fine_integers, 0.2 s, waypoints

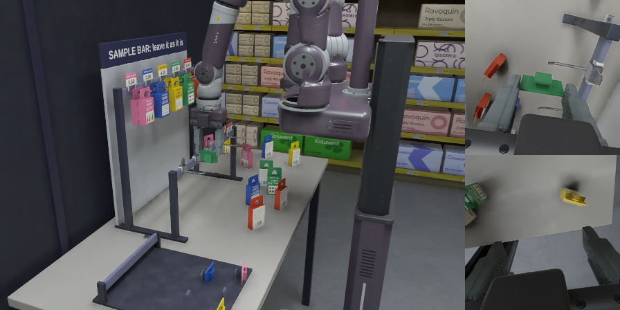R 216 -377 1079, 0 0 -100, -1 -100 0, 94. L 325 203 1074, 0 2 -100, 100 1 0, 53. Base. Camera -136 1253 1480, 32 -88 -35, -94 -35 1
21631,-37745,107881,31401,-118,10,9400,32466,20336,107443,-22009,-22220,-207,5284,0,0,0

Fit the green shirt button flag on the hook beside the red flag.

21642,-37739,107880,31403,-117,12,9400,34160,14680,109425,-25191,-18651,-65,4282,-3,1,-1
